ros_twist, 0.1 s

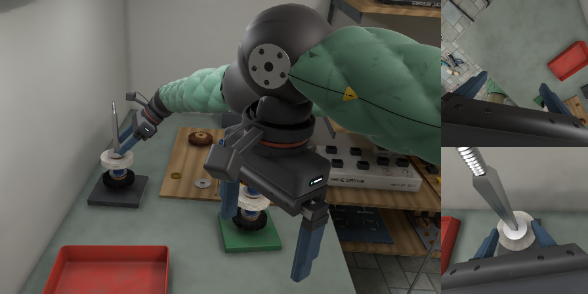R 648 -909 179, 65 -28 -71, -40 -92 0, 68. L 826 -125 475, 0 0 -100, 0 -100 0, 110. Base. Camera 1091 112 777, -56 -68 -48, -79 61 6

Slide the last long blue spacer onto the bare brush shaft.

right_twist: {linear: {x: -0.160, y: 0.042, z: 0.146}, angular: {x: -0.06, y: 0.01, z: -0.01}}
right_gripper: {position: 0.068}
left_twist: {linear: {x: -0.002, y: 0.003, z: 0.002}, angular: {x: 0.00, y: 0.00, z: 0.00}}
left_gripper: {position: 0.110}
cmd_vel: {linear: {x: 0.000, y: 0.000}, angular: {z: 0.00}}
